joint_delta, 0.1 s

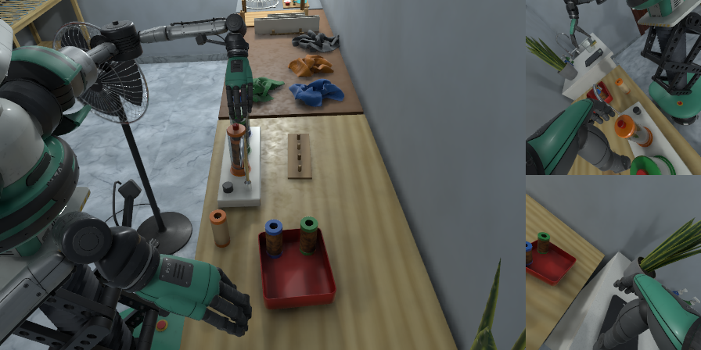R joints 73 80 -56 134 -112 80 -127, 421 -251 304, 0 0 -100, 100 0 0, 96, tips 15 -12 123, 21 106 124, 4 106 125, -13 107 122, -28 104 102. L joints 84 79 -76 82 124 -92 -84, 425 412 254, -1 1 -100, -1 100 1, 76, tips 16 -1 125, 21 -93 126, 4 -92 126, -13 -93 122, -28 -94 107. Torso joints 311. Base. Camera 532 -521 806, -3 75 -66, 100 0 -4

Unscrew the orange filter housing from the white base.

R500499500500499501500500t500500500 L486510503558504555562501t500500500i500499500m500500500r500500500l500499500 B500500500
